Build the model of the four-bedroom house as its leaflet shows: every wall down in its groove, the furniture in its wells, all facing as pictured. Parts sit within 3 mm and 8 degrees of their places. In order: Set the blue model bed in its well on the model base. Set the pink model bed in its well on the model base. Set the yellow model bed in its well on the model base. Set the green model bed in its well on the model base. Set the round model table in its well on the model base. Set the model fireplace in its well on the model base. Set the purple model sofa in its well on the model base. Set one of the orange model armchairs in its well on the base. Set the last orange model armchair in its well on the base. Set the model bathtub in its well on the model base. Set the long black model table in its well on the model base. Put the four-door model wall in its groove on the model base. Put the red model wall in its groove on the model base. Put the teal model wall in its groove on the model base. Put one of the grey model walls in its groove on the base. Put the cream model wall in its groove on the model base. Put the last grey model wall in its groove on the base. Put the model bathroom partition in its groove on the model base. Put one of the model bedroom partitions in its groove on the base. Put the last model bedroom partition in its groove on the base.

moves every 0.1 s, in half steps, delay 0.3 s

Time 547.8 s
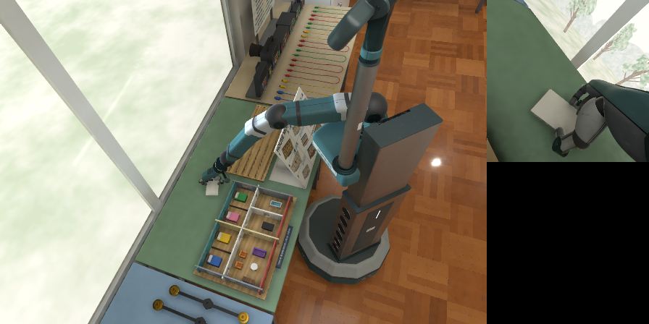C555 R418852463500600499400500505036t515513612i516581612m506545563e507735463

R501472502
R504448509499504498500
R518446534490520493500
R533460560480536487500
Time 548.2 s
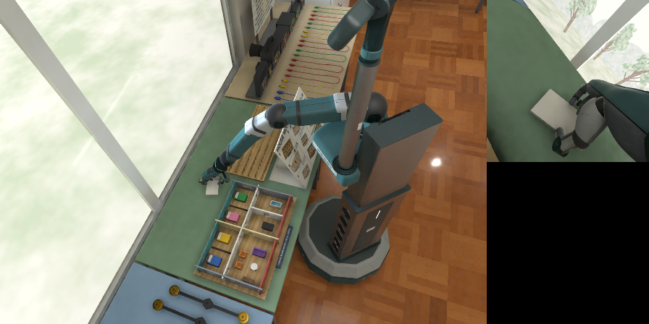C555 R418852463500600499400500505036t515513612i516581612m506545563e507734463

R545476579475548484500
R551488590474554482500
R552492594474558482500
R552494594475560484500
